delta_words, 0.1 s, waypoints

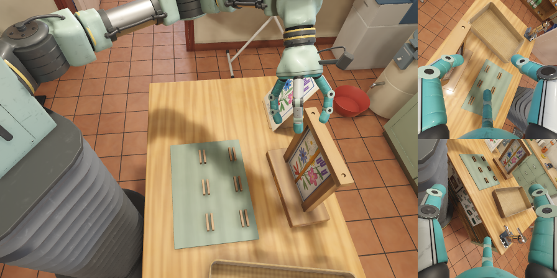R -319 429 -92, 59 55 59, 72 -3 -70, 142, tips 0 -82 147, 71 41 147, -71 41 147. L 199 438 327, 11 74 -66, -36 -59 -72, 90, tips 0 53 147, 46 -27 147, -46 -26 147. Base. Camera 802, 1 84 53, 100 -1 0

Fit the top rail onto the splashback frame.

R near 1 tipaway 0 L left 55 up 12 away 2 tipaway 0 open 1t500500500i500500500m500500500 B500501499
